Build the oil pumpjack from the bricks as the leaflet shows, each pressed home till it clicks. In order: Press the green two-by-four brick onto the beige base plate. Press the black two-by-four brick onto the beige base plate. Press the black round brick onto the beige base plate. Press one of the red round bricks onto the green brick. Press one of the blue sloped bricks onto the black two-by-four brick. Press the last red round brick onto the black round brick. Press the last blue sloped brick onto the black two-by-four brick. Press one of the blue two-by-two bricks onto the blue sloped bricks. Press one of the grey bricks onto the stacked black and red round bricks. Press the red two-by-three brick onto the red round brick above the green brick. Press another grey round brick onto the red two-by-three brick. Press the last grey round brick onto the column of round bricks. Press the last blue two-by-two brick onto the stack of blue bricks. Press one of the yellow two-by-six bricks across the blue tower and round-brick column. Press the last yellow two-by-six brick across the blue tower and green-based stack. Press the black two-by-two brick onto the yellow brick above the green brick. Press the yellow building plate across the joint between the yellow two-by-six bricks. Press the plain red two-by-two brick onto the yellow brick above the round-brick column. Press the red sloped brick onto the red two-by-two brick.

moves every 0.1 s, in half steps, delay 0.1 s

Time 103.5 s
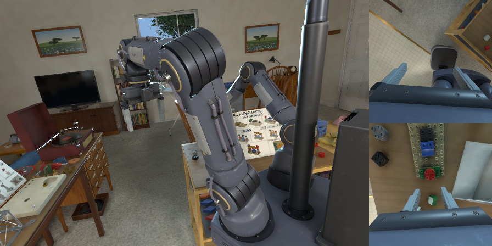C519 R543641526499600500594501535048e577526482 L463553406500600500577500563110e503504339

R591492442
R599496453
R603502469
R606506476
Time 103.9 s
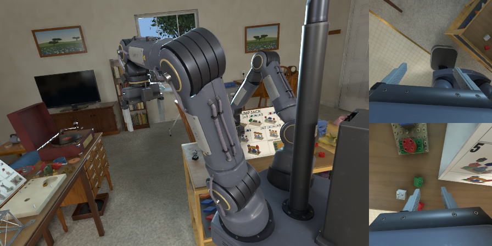C519 R562639513499600500594501535048e589517475 L463553406500600500577500563110e503504339

R607508484
R606508490
R608508494
R610510494
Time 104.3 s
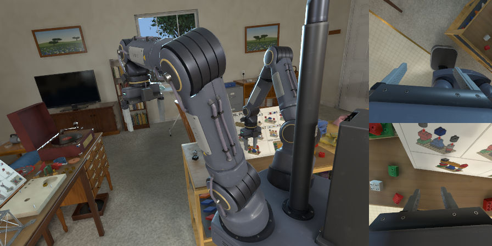C519 R584641510499600500594501535048e601515474 L463553406500600500577500563110e503504339

R606512496
R607512500
R607512500
R607512500
